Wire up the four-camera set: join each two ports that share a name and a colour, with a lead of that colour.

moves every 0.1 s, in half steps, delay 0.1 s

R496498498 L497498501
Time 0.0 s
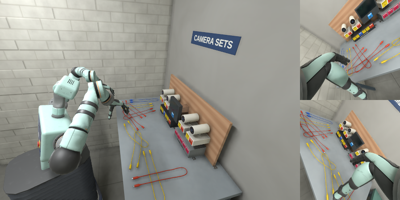C529 R462612407500600500579500561081t513490603i518589604m503590605e433604328 L422630492500600500421500439081t513510603i518411604m503410605e351598531

R496492498 L496492500
R495480498e477472497 L495480498501500498500e491476492
R491468496501500498500e464450493 L493468497e482456486
R489456495e464438493 L491454496e480446485
R491450496501500498500e468432499 L493448497e483446484
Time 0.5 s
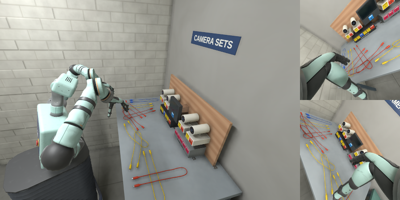C529 R461606406501600501579499561081t513490603i518589604m503590605e426595327 L422624492501600500421501439081t513510603i518411604m503410605e348589528

R496446498e469430502 L498446499e486446483
R499452502e478436501 L499454502e489450486
R501456503e482440501 L499458502e490454489
R500456500e483442499 L499458502e491454490
R498458499e486444498 L498456499501500498500e491456490
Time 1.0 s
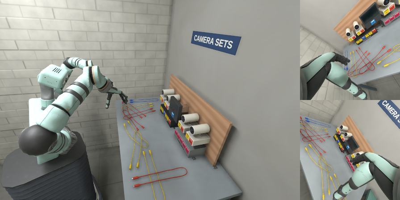C529 R461592406501600501579499561081t513490603i518589604m503590605e419577327 L422611492500600500421500439081t513510603i518411604m503410605e344575524

R496458498e487444501 L496456498e491456490
R497458501e488446501 L497458501e493456490
R497458501e490446502 L497460501e493458490
R499460502e490448502 L499462502e495458491
R499460502e490448502 L499460502500500500500e495458491
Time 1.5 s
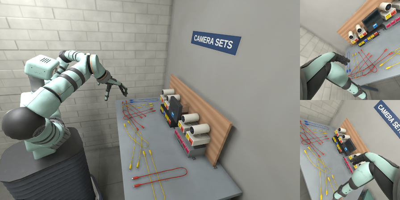C529 R461581406501600501579499561081t513490603i518589604m503590605e415562327 L422599492501600501421501439081t513510603i518411604m503410605e341562521

R499460502500500500500e490448502 L497460501e495458491
R498458499e491448505 L497460501e495458491
R497458501e491450505 L499460502e497460492
R499466502500500500500e495452502 L499466502e498462495
R501478503e498460499 L499478502499500502500e500468496
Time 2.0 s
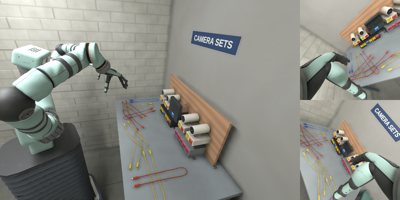C529 R461571407500600500580500561081t513490603i518589604m503590605e413548328 L422589492501600501421501439081t513510603i518411604m503410605e340551519

Re500478500 Le501482498
L500498500
hold
R498494499500500500500
L496494500
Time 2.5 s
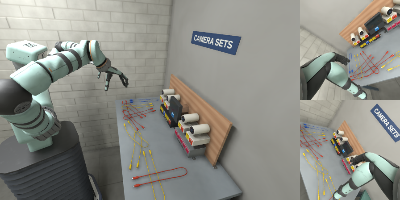C529 R462571407500600500579500561081t513490603i518589604m503590605e413545327 L423589493499600500421500439081t513510603i518411604m503410605e340548518

hold
B504497496
B512491488
B521484479
B530477470
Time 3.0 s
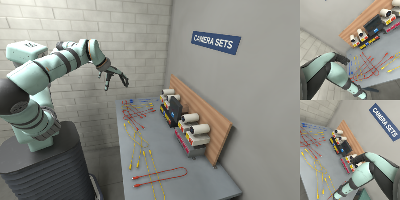C529 R465569403501600500582499558081t513490603i518589604m503590605e416545325 L429588490501600500419500442081t513510603i518411604m503410605e350548519

R519504497 B538470462
B544465456
L508498497500500500500 B547462452
B549461450
B548461450
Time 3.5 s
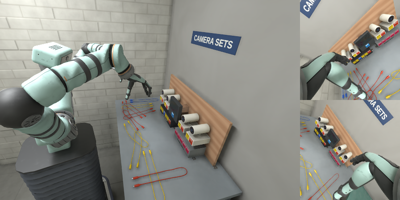C529 R496571381500600500590500543081t513490603i518589604m503590605e431545313 L475589473500600500410500457081t513510603i518411604m503410605e399549514

B546462452
B543465456
B537471462
L493496501 B530477470
B522483479
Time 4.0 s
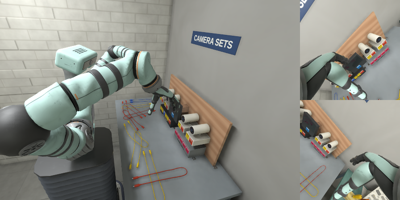C529 R518571354500600500596500529081t513490603i518589604m503590605e443545298 L512589449499600500404500471081t513510603i518411604m503410605e442548503

B512491488
hold
hold
hold
hold
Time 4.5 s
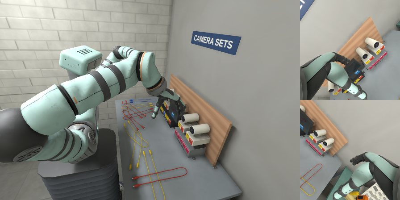C529 R518570352501600500596499527081t513490603i518589604m503590605e444545296 L513588447500600500404500473081t513510603i518411604m503410605e448548501

hold
hold
hold
hold
hold
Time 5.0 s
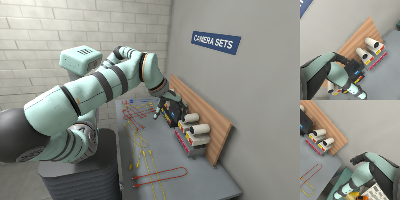C529 R520571351500600500596500527081t513490603i518589604m503590605e444545296 L516589446500600500404500473081t513510603i518411604m503410605e448548501

hold
hold
Li499500500m500510501
Li497500500m500537490
Li496500500m501550470
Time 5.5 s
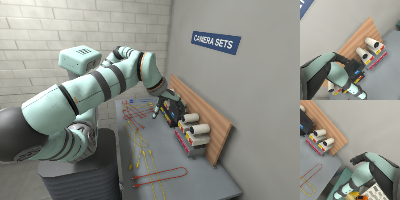C529 R520570352500600500596500527081t513490603i518589604m503590605e444545296 L515589446500600500404500473081t513510603i517411604m503423605e448548501

Li496500500m502540461
Lm502520468
hold
Lm500502494
Lm500500496
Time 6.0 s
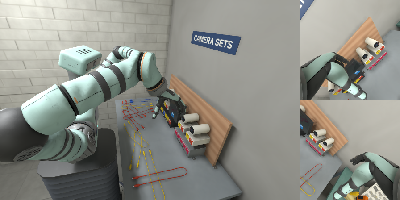C529 R519570352500600500596500527081t513490603i518589604m503590605e444545296 L515588446500600500404500473060t513511603i513412604m505464565e448548501

hold
L499500502
L503506503497502501500
L507512505493504501500
L511518509490504502500e513532521
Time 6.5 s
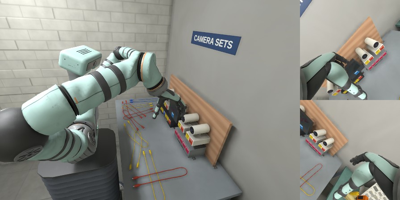C529 R519570352500600500596500527081t513490603i518589604m503590605e444545296 L516590446499600498403499475060t513511603i513412604m505463563e449550502

L516524514488504503500e517542525
L519530517485506504500e515548531
L521534522483506504500e512554533
L522540529482504501500e507562538
L524548535480504500500e504570541
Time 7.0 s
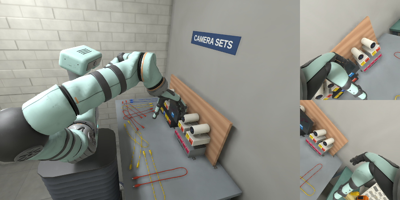C529 R520570352500600500596500527081t513490603i518589604m503590605e444545296 L522600451496599484402492480060t513511603i513412604m505463563e452564511

L525552544478502499500e499578543
L524558554479500497500e492582542
L524564565479498497500e483590545
L520570574482496496500e473592541
L514578587485492494500e463590540
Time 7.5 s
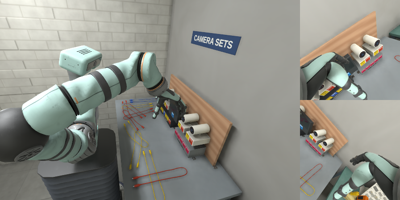C529 R519570352500600500596500527081t513490603i518589604m503590605e444546296 L529617467498594465402490481060t513511603i513412604m505463563e449587522

L505580598488490493500e451586537
L493588611491486492500e439584535
L483594619497484492500e430578530
L471596627503484493500e422570525
R498498499 L455596633507482494500e412562521
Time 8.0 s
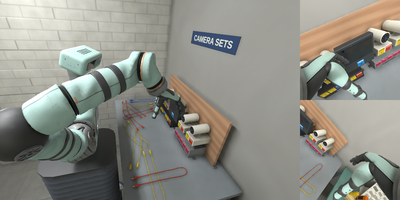C529 R519570352500600500596500527081t513490603i518589604m503590605e444545296 L527642498509591460405496470060t513511603i513412604m505463563e430609532

L438594637513482495500e406550516
L423590637520484498500e408536510
L410582635524484500500e406522505
L400574629529486504500e408512501
L393564621532490507500e416502498
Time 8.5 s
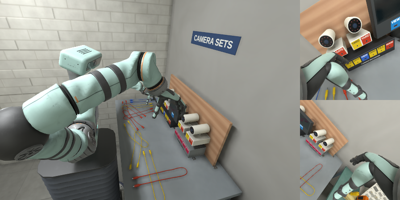C529 R519570352500600500596500527081t513490603i518589604m503590605e444545296 L505666536516597480410505456060t513511603i513412604m505463563e404617534

L389552613534494508500e417492494
L389538604535498511500e429484493
L390528592536500513500e436476492
L395518581535502515500e445472491
L402510570532506516500e454472491
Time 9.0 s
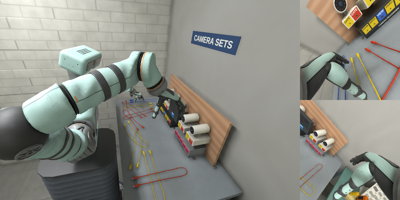C529 R519570352500600500596500527081t513490603i518589604m503590605e444545297 L475676565506599512410510458060t513511603i513412604m505463563e384612531

L410502561530508517500e460468491
L420498552528508516500
L431496544526508516500
L441490535521510516500
L451490527518510514500
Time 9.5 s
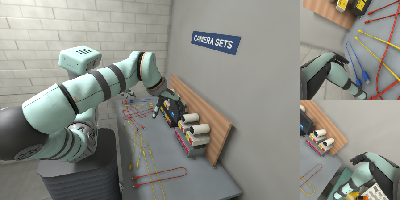C529 R519570352500600500596500527081t513490603i518589604m503590605e444545297 L453676580493593536405506468060t513511603i513412604m505463563e376603529

L460490522517508512500
L469490517513508510500
L477492512509506508500e500484500
L486494507507504505500e502490501
L490494502e500496500
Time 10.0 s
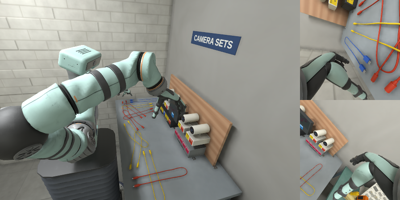C529 R519570352500600500596500527081t513490603i518589604m503590605e444545296 L446675585489588546403500475060t513511603i513412604m505463563e373599528

L496496498502500501500e502500501
L499496497e502500501
hold
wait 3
L499494497
L500492496
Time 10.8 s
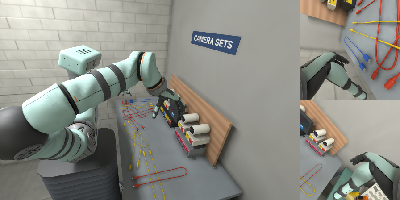C529 R519570352500600500596500527081t513490603i518589604m503590605e444545297 L445675585488587547403500475060t513511603i513412604m505463563e373598528

hold
hold
hold
L498520499t500495501i500505501
L498542499t500491500i500510496
L498550499t500489496i500512492
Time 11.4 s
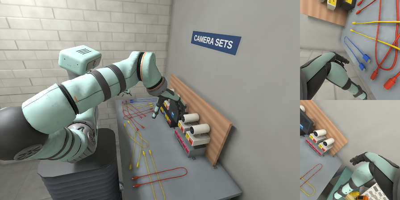C529 R519570352500600500596500527081t513490603i518589604m503590605e444545297 L445678585488587547403500475056t513508604i513416605m505463563e373603528

L498548499t500487489i500510489
L501528498t500488487i500509488
Lt500489490i500510493
Lt501489494i501510496
Lt501489498i501509499
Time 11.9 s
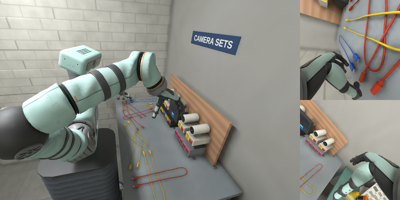C529 R519570352500600500596500527081t513490603i518589604m503590605e444545297 L445686585488587547403500475029t513490592i513434592m505463563e373610528

Lt501494499i501505500
Li501505500
hold
Li500503500
Lt500498500
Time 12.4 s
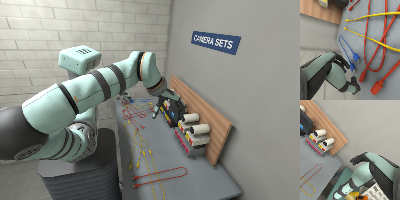C529 R519570352500600500596500527081t513490603i518589604m503590605e444545297 L445686585488587547403500475017t514482590i515443591m505463563e373610528

Lt500497500
hold
Lt500498499i501504498m500500499
Lt500499500i500501500m500501500
L496504500t500498499i500502499m500500499
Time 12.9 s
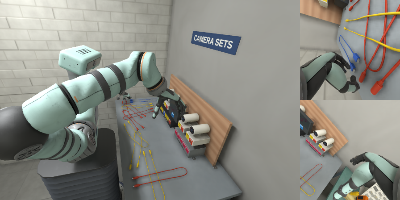C529 R519570352500600500596500527081t513490603i518589604m503590605e444545297 L445686585488587547403500475012t514479590i515445591m505463562e373610528

L492510503t500499501i499498501m500500501
L490512507500498500500
L490514507
L493516501500498500500
L496518498t500498500i500502500
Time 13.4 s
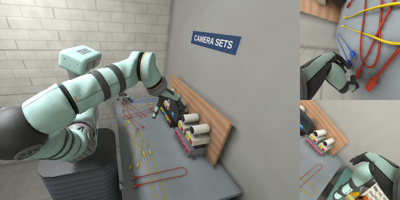C529 R519570352500600500596500527081t513490603i518589604m503590605e444545297 L443691586488588547403500474012t514478591i514444592m505463563e373613528

L500514500t501495500i501505500
L501510498
L499504497t500496500i500505500
Lt500503500i501505500
Li500505500
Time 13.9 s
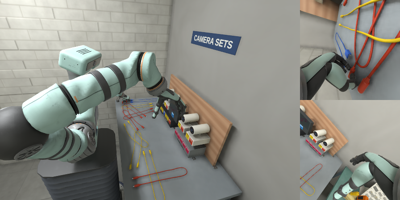C529 R519570352500600500596500527081t513490603i518589604m503590605e444545297 L443694587487588547403500474004t515473591i515449592m505463563e374617527

Li501505500
Li501505500
Li501505500
Lt500497499i500502499m500500499
Lt501490496i501506495m500500498
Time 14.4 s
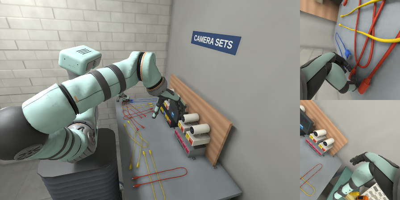C529 R519570352500600500596500527081t513490603i518589604m503590605e444545297 L443694587487588547403500474005t515477591i516455592m505463563e374617527

Lt501487494i502509493m500500497
Li502510493
Lt501488494i503512492m500500497
hold
Lt501491496i502510495
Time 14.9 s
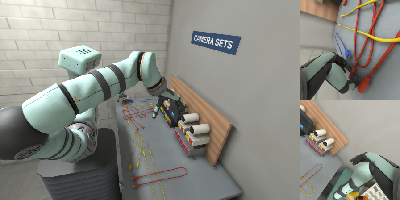C529 R519570352500600500596500527081t513490603i518589604m503590605e444545297 L443694587487588547403500474003t515475591i516454592m505463559e374617527

Lt500497499i501503499m500500501
L500492500t500501500i500499500
L498484499t500502500
L498476499t500503500i499497500
L499474497t500503500
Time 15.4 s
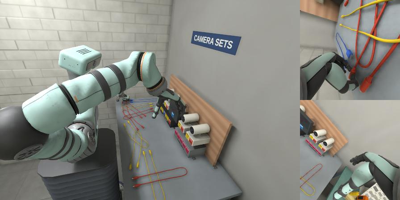C529 R519570352500600500596500527081t513490603i518589604m503590605e444545297 L443692587487588547403500474006t515476591i515453592m505463560e374614528

L499474497t499505500i499493500m500500501
L501472498t499503499i499492499m500500502
L501474498t499500499i499493499
L501482498t500498500
Lm500500501
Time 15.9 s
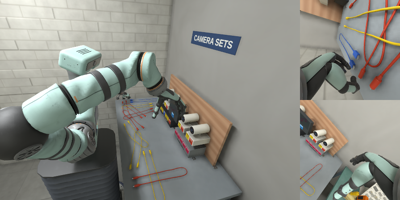C529 R519570352500600500596500527081t513490603i518589604m503590605e444545297 L443686587487588547403500474013t514479590i514444591m505463561e373609528

hold
hold
L498504505t500499500
L494512513502502501500
L494516515
L495516515500502500500
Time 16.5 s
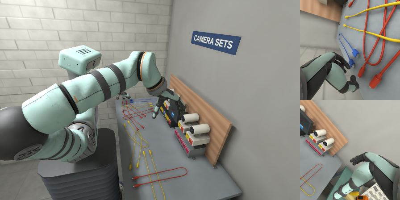C529 R519570352500600500596500527081t513490603i518589604m503590605e444545297 L442688589487587547403500475012t514478591i514444591m505463562e375610529

L497514507
L499510502
L499508497
L499508497
L500506496
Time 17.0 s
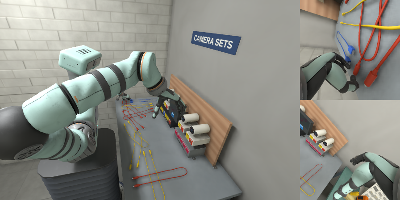C529 R519570352500600500596500527081t513490603i518589604m503590605e444545297 L442693590488587547403500475012t514478591i514444591m505463562e376613529

L500502489
L504498480
L503496477t500498500i500503500
L503498484t501495500i501505500
L501500492
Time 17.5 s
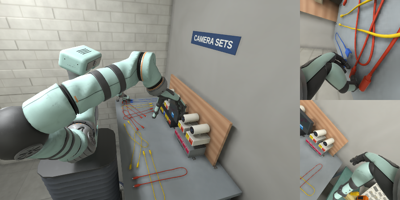C529 R519570352500600500596500527081t513490603i518589604m503590605e444545297 L443694587488587547403500475010t514477591i514445592m505463562e374616527

Li500505500
Li500505500
Lt500499500i501505500
Lt500502500i501505500
Lt500497497i501504497m500500499
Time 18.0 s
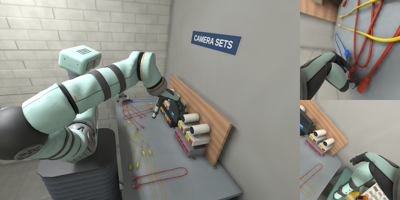C529 R519570352500600500596500527081t513490603i518589604m503590605e444545297 L443695586488587547403500475003t515473591i515451592m506463562e374616527

Lt501490494i502509494m500500497
Lt502484491i503512491
Li502512492m500500497
Lt502484492i502514491m500500497
L499496497
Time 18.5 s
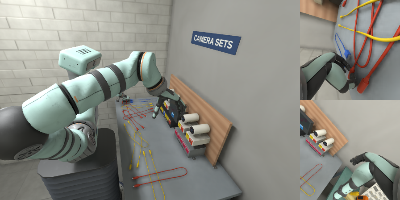C529 R519570352500600500596500527081t513490603i518589604m503590605e444545297 L443695586488587547403500475003t515473590i515452591m506463559e374616527

Lt501487494i502511494
Lt501496498i501504498m500500501
L499494497t500501500i499500500
L498486499t500502500i499499500
L500476500t500503500i499498500m500500501
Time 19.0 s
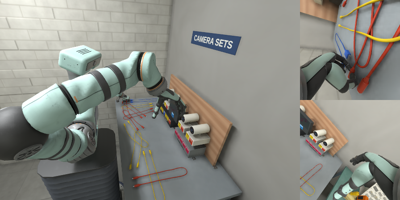C529 R519570352500600500596500527081t513490603i518589604m503590605e444545297 L443694586488587547403500475003t515473590i516452592m506463558e374615527

L501472498t500503500i500497499
L499472497t500506500i499493499m500500501
L499472497t499503500m500500502
L499476497i499495500m500500503
L501482498t500499500
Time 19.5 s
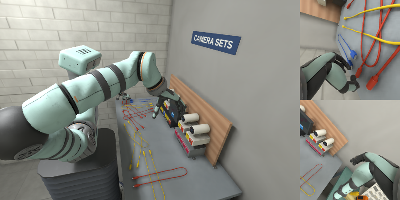C529 R519570352500600500596500527081t513490603i518589604m503590605e444545297 L443688586488587547403500475012t515479590i515445591m506463560e373609528

Lt500499500
Lm500500501
hold
L498500499
L500512500500504500500
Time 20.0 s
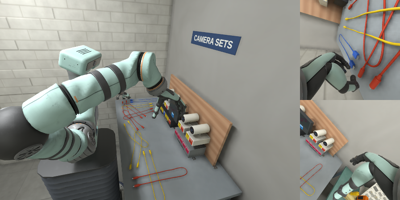C529 R519570352500600500596500527081t513490603i518589604m503590605e444545297 L443687586488587547403500475012t514478590i514444591m506463562e373609528

L500524500500508500500
L500526500
L500522500t500497500i500502500
L499516497t500495500i500504500
L499510497
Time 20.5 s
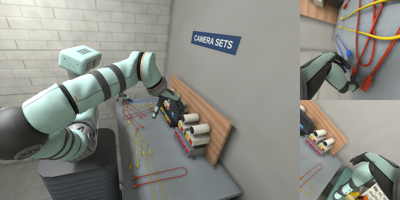C529 R519570352500600500596500527081t513490603i518589604m503590605e444545297 L443694587490587547402500479009t514476590i515445591m506463562e375614528

Li500504500
Li500504500
Lt500499500i500504500
Lt500498500i500505500
Lt500502500i500501500
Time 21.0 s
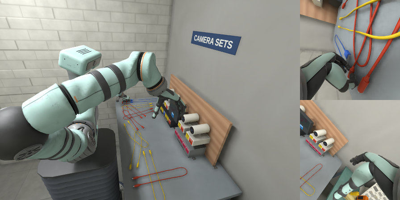C529 R519570352500600500596500527081t513490603i518589604m503590605e444545297 L443695587490587547402500479003t514473591i515450592m506463562e375615528

Lt501496497i501505497m500500499
Lt501490494i502509494m500500497
Lt502485492i503513492
Lm500500497
Lt502484492i503514491m500500497
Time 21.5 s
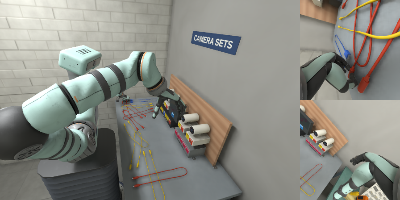C529 R519570352500600500596500527081t513490603i518589604m503590605e444545297 L443695587489587547402500479002t515472590i515452591m506463559e375615528

hold
Lt501489494i502511494
L499498497500502500500t500497498i500503498m500500501
L499498497500504500500t500501500i499500500m500500502
L499500497t500502500i498498500
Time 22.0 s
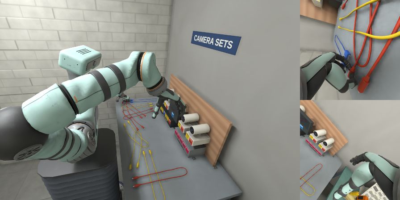C529 R519570352500600500596500527081t513490603i518589604m503590605e444545297 L443695587490587548402500480002t514472590i516451591m506463558e375614528

L501502498t500503500i499497500
L501504498t500503501
L499504497t500506501i499493500m500500501
L498506499t500506501i498492501m500500502
L498508499i499491501
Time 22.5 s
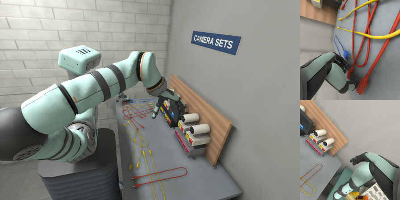C529 R519570352500600500596500527081t513490603i518589604m503590605e444545297 L443695586491587548402500481009t513477589i515447590m506463560e375615528

L500498500t501505501i499492502m500500502
Li499493503
Lt501502501m500500501
Li499497502
Lt500500501i499498502
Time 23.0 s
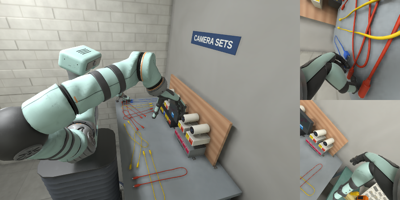C529 R519570352500600500596500527081t513490603i518589604m503590605e444545297 L444695586491587548402500481016t514481590i514441591m506463562e375615528

hold
Lt501499500i500500501
L496500500t500496499i500504499
L494500499500502500500t501489497i502510496m500500498
Lt501484494i503516493m500500497
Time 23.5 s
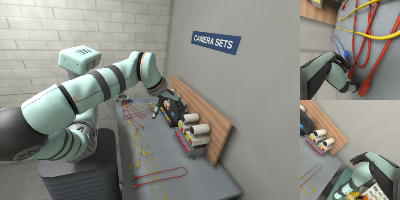C529 R519570352500600500596500527081t513490603i518589604m503590605e444545297 L443695586491587548402500481011t514477590i514444591m506463561e375614528

Lt502485494
Lt501491496i501508497m500500497
L499496497t500496499i500504499m500500497
Lt500500501i500502501
Li500502500m500500497
